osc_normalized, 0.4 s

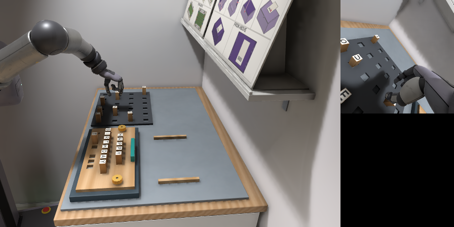R 474 -9 94, -1 -1 -100, 99 -17 -1, 17, tips 13 18 105, 13 60 106, 5 36 62, -8 34 55. Base. Camera 389 -1061 552, 26 84 -47, 96 -28 3

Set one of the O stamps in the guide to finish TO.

[0.101, 0.496, 0.006, 0.008, -0.008, -0.005, 0.58, 0.000, 0.000, 0.000, 0.000, 0.000, 0.000, 0.000, 0.000, 0.000, 0.000, 0.000, 0.000, 0.000, 0.000, 0.000]
